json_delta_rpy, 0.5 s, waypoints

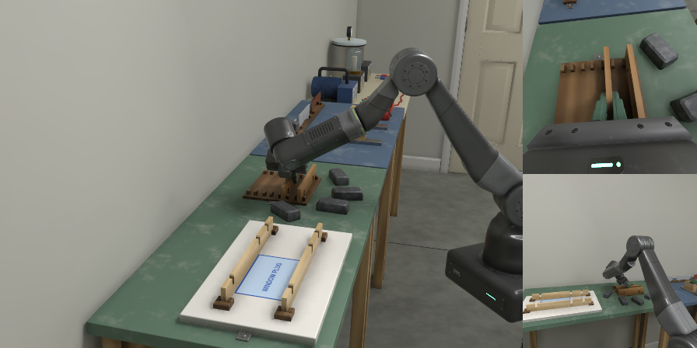R 493 -433 34, -40 -50 -77, -78 63 0, 9. Base. Camera 1218 1062 673, -36 -86 -35, -92 39 1

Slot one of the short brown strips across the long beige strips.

{"arm": {"position": {"x": 6.0, "y": 12.0, "z": 49.1}, "rotation": {"roll": 0.0, "pitch": 0.1, "yaw": 0.5}, "grip": 0.00}}
